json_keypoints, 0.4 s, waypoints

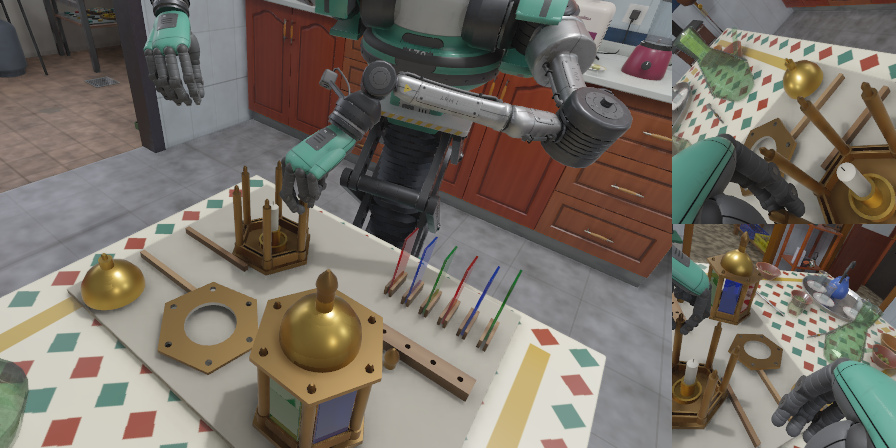R 453 -312 245, -2 27 -96, 89 44 10, 30, tips 15 24 124, 21 69 126, 4 69 125, -12 70 122, -28 72 109. L 518 -52 141, 1 -1 -100, -85 52 -1, 5, tips 15 -35 124, 24 -54 126, 7 -56 125, -10 -42 56, -22 -41 51. Base. Camera 1015 194 515, -75 -28 -60, -41 91 10
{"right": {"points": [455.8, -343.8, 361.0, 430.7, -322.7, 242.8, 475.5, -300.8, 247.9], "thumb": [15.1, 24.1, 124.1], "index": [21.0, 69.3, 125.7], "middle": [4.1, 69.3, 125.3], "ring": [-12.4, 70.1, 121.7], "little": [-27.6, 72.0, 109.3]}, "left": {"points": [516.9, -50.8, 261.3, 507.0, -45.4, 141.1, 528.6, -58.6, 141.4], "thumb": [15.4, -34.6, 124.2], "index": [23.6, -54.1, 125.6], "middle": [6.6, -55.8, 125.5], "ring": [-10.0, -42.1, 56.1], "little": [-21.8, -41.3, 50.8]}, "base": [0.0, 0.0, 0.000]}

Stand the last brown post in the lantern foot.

{"right": {"points": [455.6, -343.7, 361.1, 430.8, -322.6, 243.0, 475.2, -300.8, 247.9], "thumb": [15.1, 24.7, 124.3], "index": [21.0, 69.4, 125.7], "middle": [4.1, 69.2, 125.4], "ring": [-12.4, 70.5, 121.8]}, "left": {"points": [516.7, -51.0, 258.4, 506.9, -45.6, 138.3, 528.6, -58.7, 138.6], "thumb": [15.4, -33.6, 124.2], "index": [23.7, -54.6, 126.1], "middle": [6.5, -55.8, 125.4], "ring": [-10.5, -41.6, 56.7], "little": [-21.1, -40.5, 51.4]}, "base": [0.1, 0.0, 0.000]}
